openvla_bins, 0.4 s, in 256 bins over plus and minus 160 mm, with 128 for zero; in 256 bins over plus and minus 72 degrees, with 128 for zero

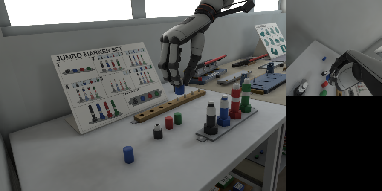R 109 -47 578, -5 96 28, -90 7 -43, 12, tips 22 48 177, 34 82 178, 9 81 179, -14 58 87, -30 57 79. Base. Camera 1167, -10 -94 -32

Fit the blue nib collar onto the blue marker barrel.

199 111 124 127 120 126 0 128 128 128 128 128 128 128 128 128 128 128 128 128 128 128 128 128 128
